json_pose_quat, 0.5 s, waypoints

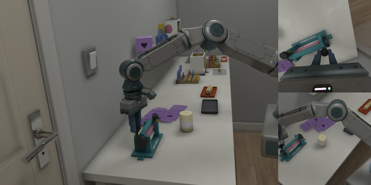R 600 372 109, 1 0 -100, 13 99 1, 24. Base. Camera 122 1201 543, 46 -84 -30, -89 -45 -8
{"arm": {"position": [0.600, 0.372, 0.109], "rotation": [0.005, 0.064, 0.998, 0.003], "gripper": 0.024}, "base": [0.000, 0.000, 0.000]}

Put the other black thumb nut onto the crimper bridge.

{"arm": {"position": [0.599, 0.372, 0.108], "rotation": [0.003, 0.571, 0.821, 0.005], "gripper": 0.001}}
